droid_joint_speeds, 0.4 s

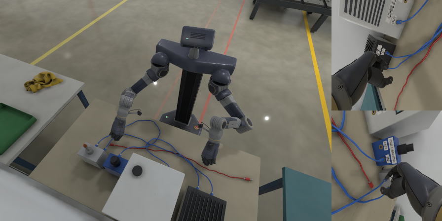R joints 39 60 -46 93 30 -86 -20, 609 -283 111, 27 -44 -86, 87 50 1, 16, tips 15 25 124, 15 68 125, 7 43 74, -10 40 66, -22 39 59. L joints 52 70 -59 104 41 -91 3, 547 295 130, 16 41 -90, -94 34 -1, 16, tips 15 -25 124, 15 -69 126, 6 -44 74, -10 -40 66, -21 -39 59. Torso joints 464. Base. Camera 945 148 1058, -55 -19 -81, -37 93 4

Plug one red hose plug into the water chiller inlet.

[-0.16, -0.04, -0.08, -0.04, -0.28, -0.08, 0.39, 0.84, 0.000, 0.000, 0.000, 0.000, 0.000, 0.000, 0.000, 0.000, 0.000, 0.000, 0.000, 0.000, 0.000, 0.000, 0.000, 0.43, -0.11, 0.03, -0.12, -0.09, 0.07, -0.12, 0.83, 0.000, 0.000, 0.000, 0.000, 0.000, 0.000, 0.000, 0.000, 0.000, 0.000, 0.000, 0.000, 0.000, 0.000, 0.000, 0.003, 0.000, 0.000, 0.000]
